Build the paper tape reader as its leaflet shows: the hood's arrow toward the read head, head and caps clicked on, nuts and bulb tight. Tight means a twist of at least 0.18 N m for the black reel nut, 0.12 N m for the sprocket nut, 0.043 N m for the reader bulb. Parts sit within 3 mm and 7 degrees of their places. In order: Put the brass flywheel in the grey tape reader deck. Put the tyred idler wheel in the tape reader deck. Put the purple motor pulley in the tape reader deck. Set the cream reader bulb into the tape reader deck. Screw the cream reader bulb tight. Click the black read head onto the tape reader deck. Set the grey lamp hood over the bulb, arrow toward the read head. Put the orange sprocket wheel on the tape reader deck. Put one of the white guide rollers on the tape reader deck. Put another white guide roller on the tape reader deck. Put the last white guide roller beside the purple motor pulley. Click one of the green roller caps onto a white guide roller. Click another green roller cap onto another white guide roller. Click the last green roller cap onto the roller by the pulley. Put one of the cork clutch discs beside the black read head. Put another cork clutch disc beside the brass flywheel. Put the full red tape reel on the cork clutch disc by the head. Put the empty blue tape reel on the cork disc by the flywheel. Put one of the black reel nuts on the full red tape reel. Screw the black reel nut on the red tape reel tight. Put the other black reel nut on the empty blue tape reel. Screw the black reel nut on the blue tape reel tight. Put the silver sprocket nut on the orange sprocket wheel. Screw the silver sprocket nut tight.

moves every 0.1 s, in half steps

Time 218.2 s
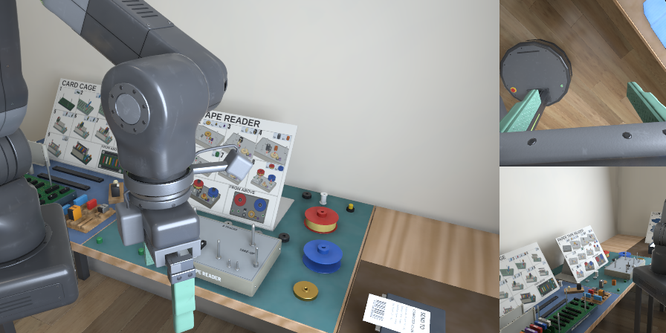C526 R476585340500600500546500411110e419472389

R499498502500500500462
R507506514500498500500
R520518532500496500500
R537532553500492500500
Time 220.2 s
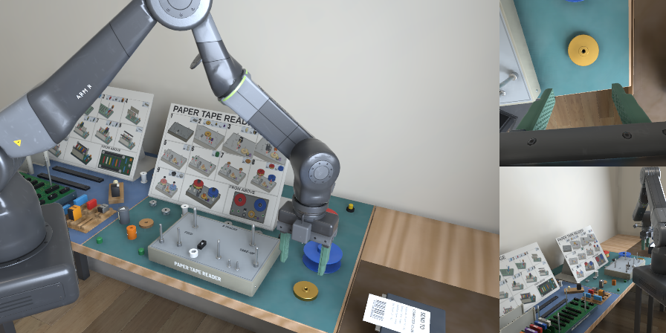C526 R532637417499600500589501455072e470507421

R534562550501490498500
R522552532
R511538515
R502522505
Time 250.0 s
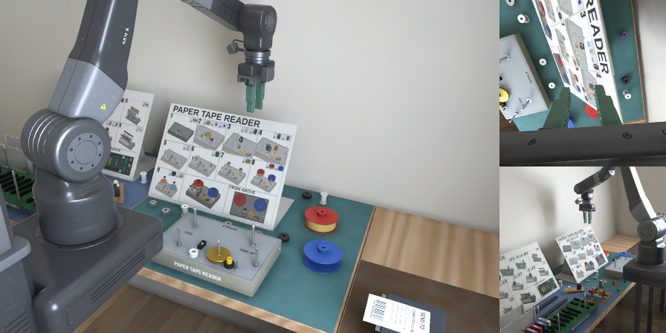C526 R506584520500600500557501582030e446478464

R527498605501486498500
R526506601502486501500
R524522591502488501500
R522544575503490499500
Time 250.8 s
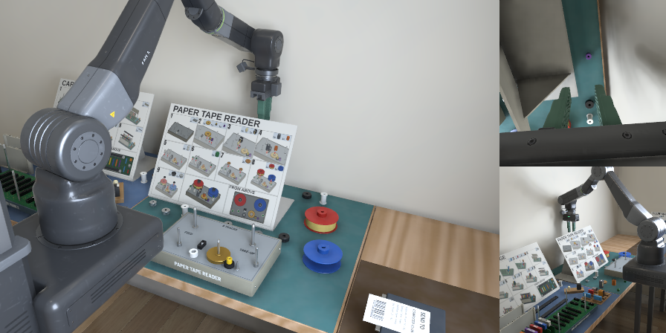C526 R514604547500600500546500589030e457498488

R500578500
R498576499501502498500
R499574497501504498500
R499572497500506500500
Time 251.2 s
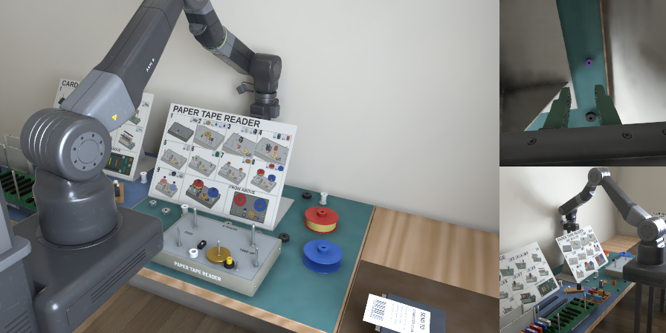C526 R514621547500600500547500588030e461506494

R499568497500512500500
R498566499501518498500
R497560497501530498500
R497556497500542500500
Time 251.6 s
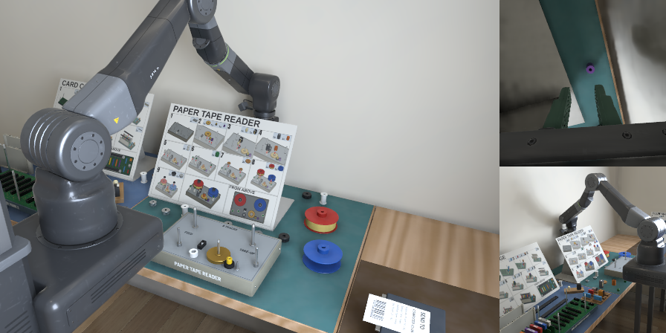C526 R514635547500600500562500578030e464513498

R499552497500552500500
R500548500500558500500
R501540503500562500500
R501536507501566498500
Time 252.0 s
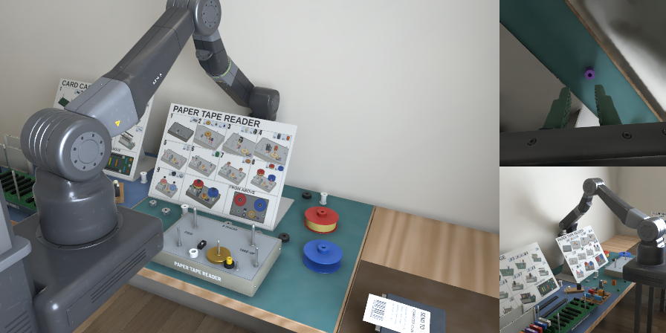C526 R514645547500600499590500544030e466520502

R503530510501570498500
R503526510500572500500
R505524509502572501500
R503520508502566501500
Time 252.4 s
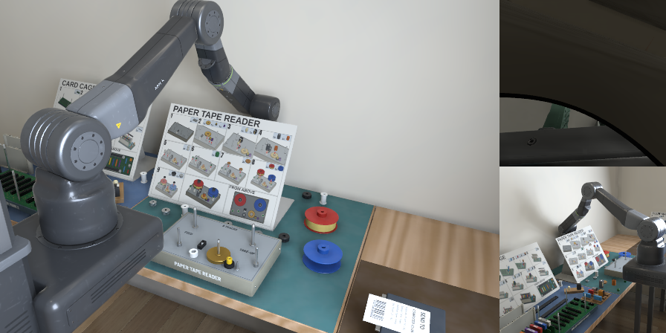C526 R515651549500600500600500493030e467526504

R500510504500540500500
hold
hold
R501498498500500500500
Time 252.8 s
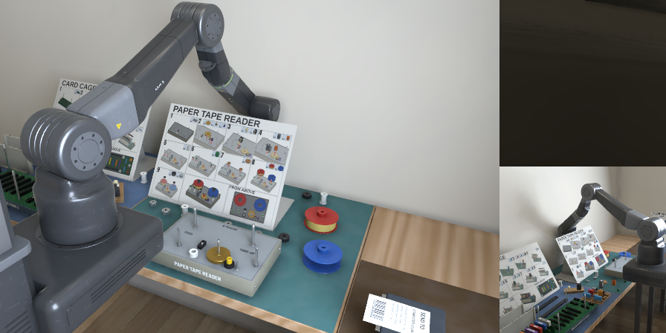C526 R515652550500600500598500481030e468528505

hold
R499500497500502500500
R498506499500514500500
R500516500501526498500
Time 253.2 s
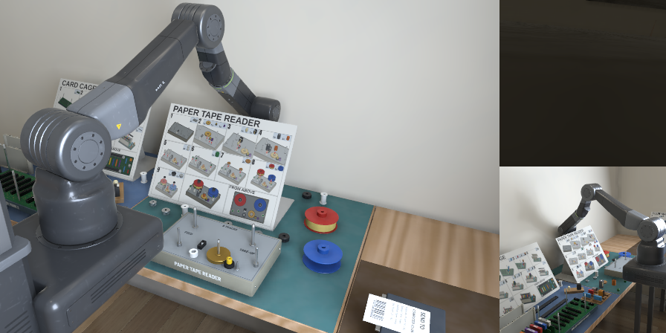C526 R515653550500600500597500474030e468528505

R500520500501524498500
R498520499500516500500
R498512499
hold
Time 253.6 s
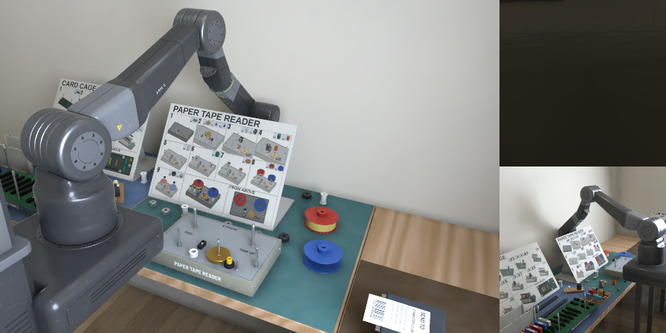C526 R515657550500600500594500465030e469531506

hold
R500496500500500500470
R500498500
hold
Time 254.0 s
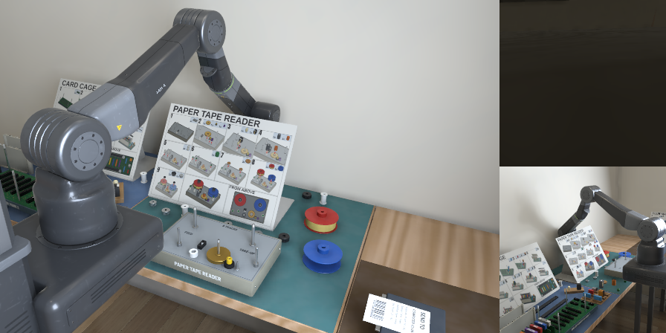C526 R515657550500600499594500465030e469531506

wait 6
R499498497
hold
R499496497
hold
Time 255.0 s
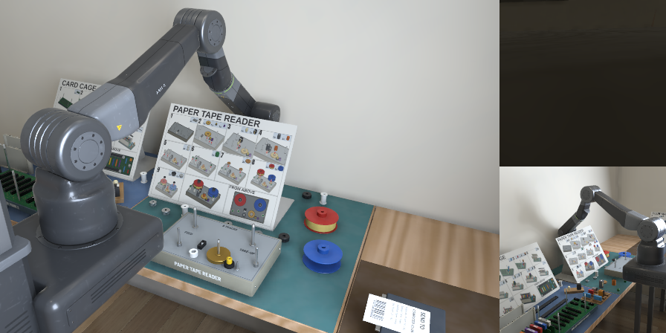C526 R515657550500600500594500465015e469531506

hold
hold
R497486497500490500500
R497474497500476500500
R496466494502456501500
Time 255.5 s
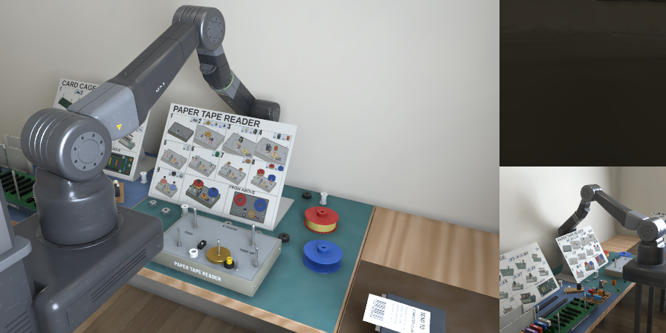C526 R515654550500600500596500473015e468529505

R496468490500436500500
R494466487500422500500
R493466486500416500500
R494462489500416500500
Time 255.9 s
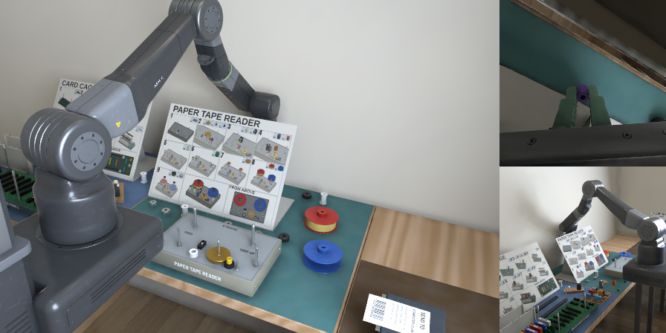C526 R514647548500600500597500526015e467523503

R494458489500418500500
R495450491500426500500
R497442497500434500500
R500436500500444500500
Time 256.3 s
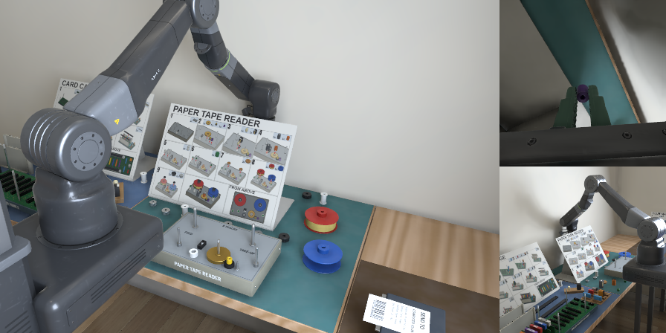C526 R514637546500600500568500573014e465515499

R500432500500454500500
R498428499500470500500
R498422499500484500500
R498418499500492500500
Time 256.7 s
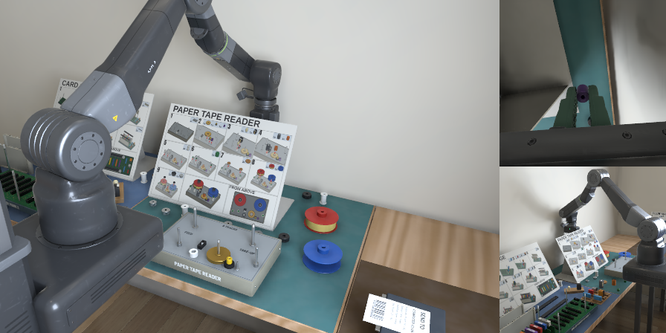C526 R514622546500600500548500587014e461507494

R499414497500494500500
R499410497500496500500
R499406497
R496404494
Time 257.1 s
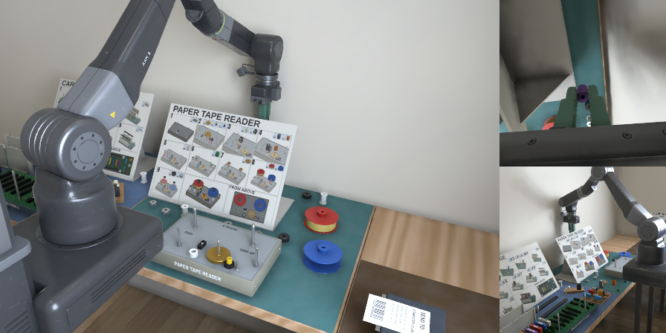C526 R514603546500600500546500589014e458498488

R494404487
R490408466500498500500
R484422442
R478448416
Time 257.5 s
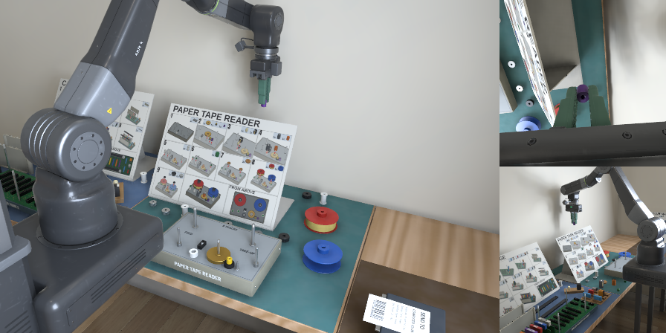C526 R512584539500600500545499589014e452488478

R473476396
R471494385
R471502383
R474512382498498499500
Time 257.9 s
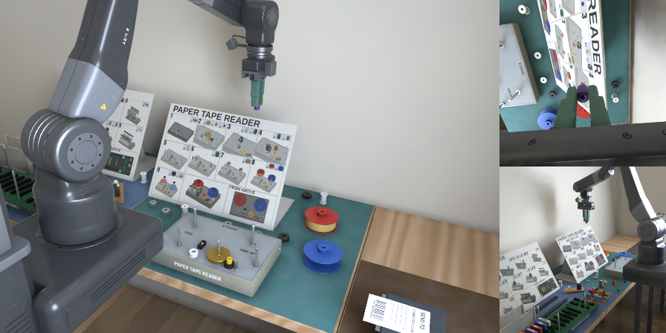C526 R506581516500600501545499589014e446477462

R477522381
R479532380500498500500
R483540381
R486550384
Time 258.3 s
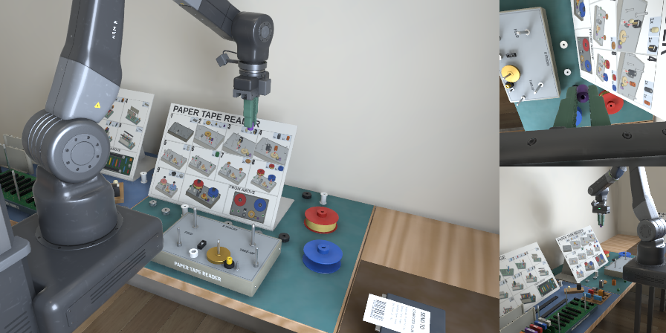C526 R502588491500600501544499590014e442472449

R489558388497498501500
R491562389
R491562389
R489562388
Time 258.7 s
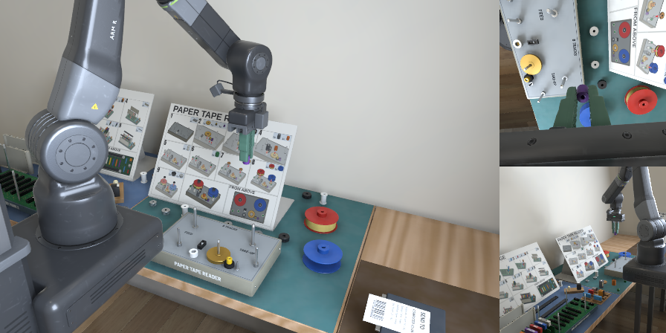C526 R500600470499600500543500590014e445471444

R491562389
R491562389
R492564391
R493572400
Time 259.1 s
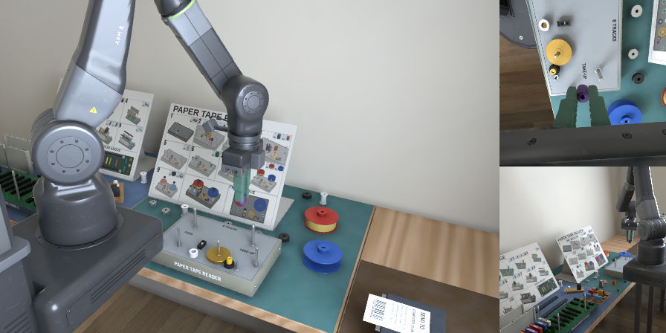C526 R498613446499600501543500590014e456474440

R493580415498498499500
R494582439
R498578462
R499560482
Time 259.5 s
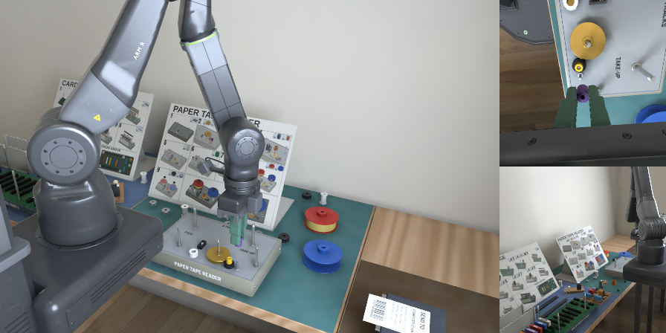C526 R497630429499600500542500591014e475484439

R498542495501500498500
R496522499
R498510499
hold
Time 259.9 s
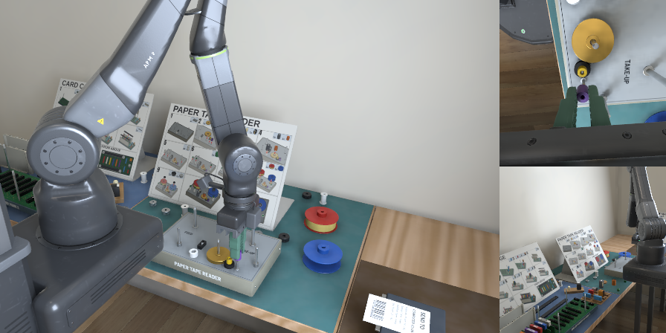C526 R497638428500600500542500591014e482489441

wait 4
R497500501
hold
hold
R497498501
hold
hold
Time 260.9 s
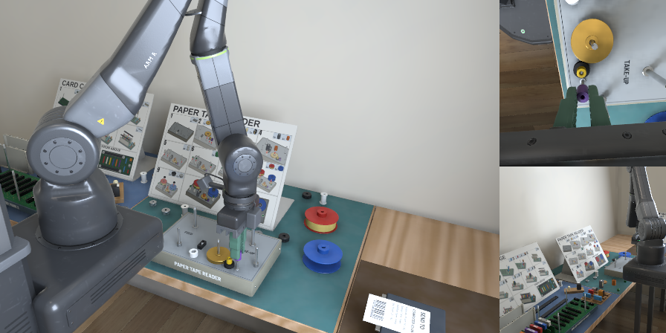C526 R497639428500600500542500591014e482490441

R497504501
R497508501
R499508502
R500508500
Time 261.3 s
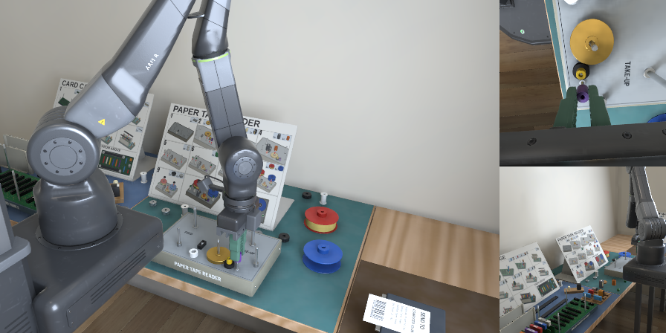C526 R497640428500600500542500591014e483491441

R498510499
R498510499
R497508501
R498510499
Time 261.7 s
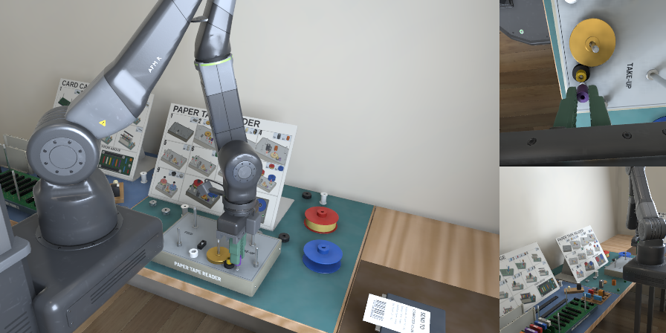C526 R497642428500600500542500591014e486493442

R498510499
R498510499
R497510501
R497508501
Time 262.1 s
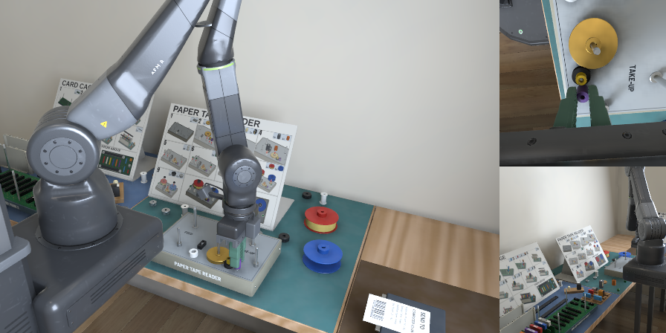C526 R497645428500600500542500591014e488495443

R498504499
hold
hold
R500500500500500500511
hold
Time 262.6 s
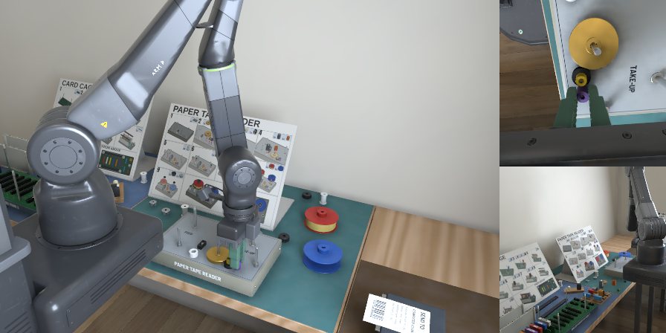C526 R497645428500600500542500591014e489496443

hold
hold
R498498499
hold
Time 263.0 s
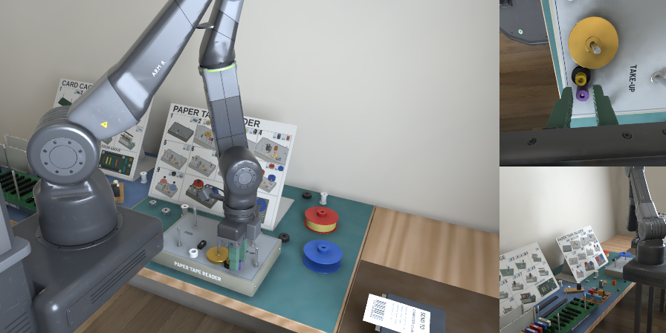C526 R497646428500600500542500591025e489496443

R497494501
R497476501
R497450501500500500506
R498420499
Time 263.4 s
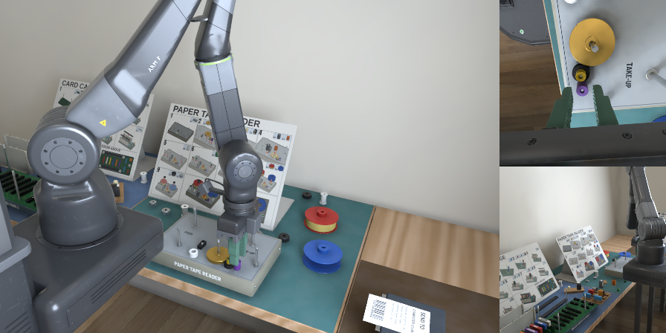C526 R497640428500600500542500591025e484491441

R498400499
R498390499
R498390499
R498402499
